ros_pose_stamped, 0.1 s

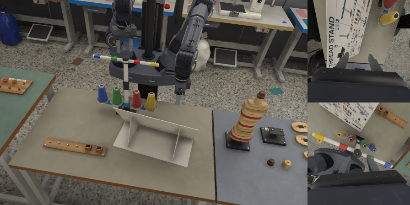R 326 -75 453, 1 0 -100, 48 -88 1, 48. L 477 223 318, 0 0 -100, -100 0 0, 60. Base. Camera 1329 175 1099, -71 -6 -70, -14 99 6
right_pose: {position: {x: 0.3257, y: -0.0749, z: 0.4530}, orientation: {x: 0.969, y: 0.247, z: 0.003, w: 0.002}}
right_gripper: {position: 0.0483}
left_pose: {position: {x: 0.4773, y: 0.2233, z: 0.3175}, orientation: {x: -0.706, y: 0.708, z: 0.002, w: 0.001}}
left_gripper: {position: 0.0604}
base: {forward: 0.0000, left: 0.0000, turn_left: 0.000}

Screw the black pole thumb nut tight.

right_pose: {position: {x: 0.3340, y: -0.0959, z: 0.4596}, orientation: {x: 0.926, y: 0.376, z: -0.002, w: 0.001}}
right_gripper: {position: 0.0603}
left_pose: {position: {x: 0.4774, y: 0.2231, z: 0.3175}, orientation: {x: -0.706, y: 0.708, z: 0.002, w: 0.000}}
base: {forward: 0.0001, left: 0.0001, turn_left: 0.000}
